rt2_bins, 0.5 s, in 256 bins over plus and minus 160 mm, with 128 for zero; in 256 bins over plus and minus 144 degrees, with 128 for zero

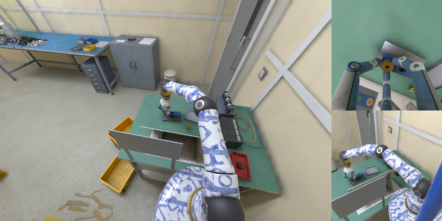R 607 284 71, 0 0 -100, 6 -100 0, 29, tips 0 -23 146, 20 11 147, -19 11 147. Base. Head 11 49. Camera 17 167 766, 65 13 -75, 20 -98 0

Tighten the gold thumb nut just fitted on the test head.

0 128 128 128 128 128 182 187 128 126 129 130 129 128 124 130 128 128 128 128 128 128
